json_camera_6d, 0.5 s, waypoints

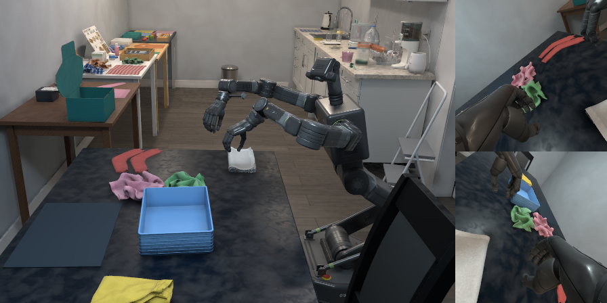R -58 -108 2180, -10 94 33, -48 24 -84, 29, tips 15 25 124, 21 69 125, 4 69 125, -12 69 122, -28 71 109. L 27 -15 1952, -12 92 37, 99 8 14, 28, tips 15 -25 124, 21 -69 125, 4 -68 125, -12 -69 121, -28 -71 110. Base. Camera 1632, 2 -93 -37
{"right": {"position": [-0.058, -0.108, 2.180], "rotation": [0.870, 0.247, -0.427, -0.482, 0.242, -0.842], "gripper": 0.029, "thumb": [0.015, 0.025, 0.124], "index": [0.021, 0.069, 0.125], "middle": [0.004, 0.069, 0.125], "ring": [-0.012, 0.069, 0.122], "little": [-0.028, 0.071, 0.109]}, "left": {"position": [0.027, -0.015, 1.952], "rotation": [-0.099, -0.381, 0.919, 0.988, 0.075, 0.138], "gripper": 0.028, "thumb": [0.015, -0.025, 0.124], "index": [0.021, -0.069, 0.125], "middle": [0.004, -0.068, 0.125], "ring": [-0.012, -0.069, 0.121], "little": [-0.028, -0.071, 0.110]}, "base": [0.000, 0.000, 0.000]}

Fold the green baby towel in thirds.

{"right": {"position": [-0.063, -0.105, 2.182], "rotation": [0.870, 0.243, -0.429, -0.483, 0.245, -0.841], "gripper": 0.029, "thumb": [0.015, 0.026, 0.124], "index": [0.021, 0.069, 0.125], "middle": [0.004, 0.069, 0.125], "ring": [-0.012, 0.068, 0.121], "little": [-0.028, 0.071, 0.109]}, "left": {"position": [0.021, -0.012, 1.953], "rotation": [-0.098, -0.381, 0.919, 0.989, 0.069, 0.134], "gripper": 0.028, "thumb": [0.015, -0.025, 0.124], "index": [0.021, -0.068, 0.125], "middle": [0.004, -0.068, 0.125], "ring": [-0.012, -0.068, 0.121], "little": [-0.028, -0.070, 0.110]}, "base": [0.104, 0.001, -0.003]}
